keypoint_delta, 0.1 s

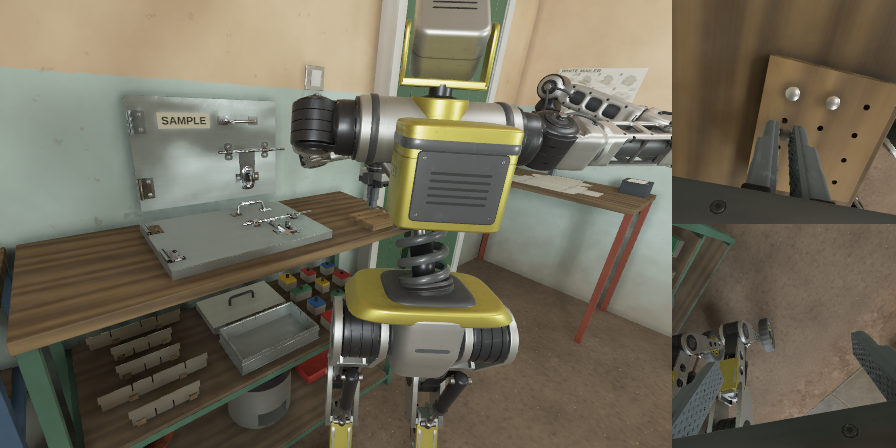R 546 160 905, 0 100 0, 100 0 2, 110. L 152 358 1141, 0 100 0, 64 0 -77, 10. Base. Camera 415, 2 36 93, 100 -6 0

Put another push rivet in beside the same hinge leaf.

R500500500 L474468481494501507507501491 B500500500
